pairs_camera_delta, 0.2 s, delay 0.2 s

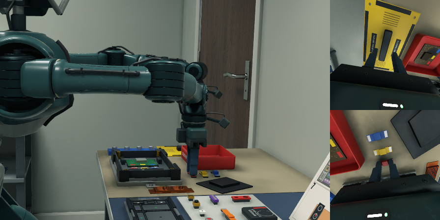R 75 163 1362, -3 99 13, 19 13 -97, 22. L 96 78 1654, -4 99 14, 19 15 -97, 41. Base. Camera 371, 3 -99 -14

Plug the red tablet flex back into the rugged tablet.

R: position x=+0 y=-4 z=-1 rotation rx=+0.1 ry=+0.0 rz=+0.0 grip=-15
